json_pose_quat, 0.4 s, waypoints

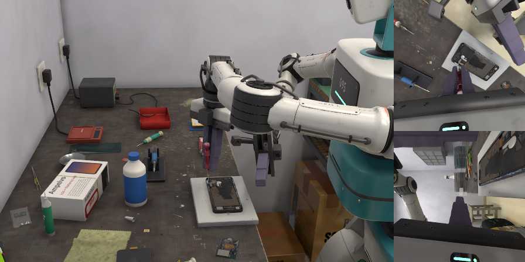R 311 -2 86, 15 99 -6, -16 -3 -99, 0. L 435 -90 78, 6 6 -100, -75 66 0, 11. Base. Camera 432 973 646, 3 -91 -41, -100 -4 1
{"right": {"position": [0.311, -0.002, 0.086], "rotation": [0.687, -0.718, 0.110, 0.002], "gripper": 0.000}, "left": {"position": [0.435, -0.090, 0.078], "rotation": [0.038, -0.414, 0.909, 0.017], "gripper": 0.011}, "base": [0.000, 0.000, 0.000]}

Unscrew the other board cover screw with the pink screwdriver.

{"right": {"position": [0.311, -0.003, 0.086]}, "left": {"position": [0.425, -0.092, 0.081], "rotation": [0.040, 0.018, 0.999, 0.001], "gripper": 0.000}}
